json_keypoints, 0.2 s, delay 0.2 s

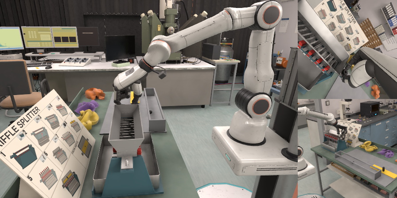R 624 -7 180, 4 -26 -97, 99 17 0, 11, tips 22 45 176, 22 89 178, 9 64 91, -14 61 81, -31 58 73. Base. Camera 562 785 509, -4 -94 -35, -100 4 1
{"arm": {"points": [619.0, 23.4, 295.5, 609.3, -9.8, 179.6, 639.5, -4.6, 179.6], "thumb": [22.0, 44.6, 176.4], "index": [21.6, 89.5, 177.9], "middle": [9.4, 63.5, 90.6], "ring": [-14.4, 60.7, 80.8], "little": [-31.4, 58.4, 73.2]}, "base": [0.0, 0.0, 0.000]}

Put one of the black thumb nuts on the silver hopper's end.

{"arm": {"points": [619.0, 23.3, 295.6, 604.7, -10.7, 179.7, 644.0, -3.9, 179.7], "thumb": [21.9, 37.7, 176.7], "index": [21.6, 96.5, 178.2], "middle": [9.4, 63.6, 93.6], "ring": [-14.2, 58.7, 83.9], "little": [-31.4, 57.3, 75.2]}}
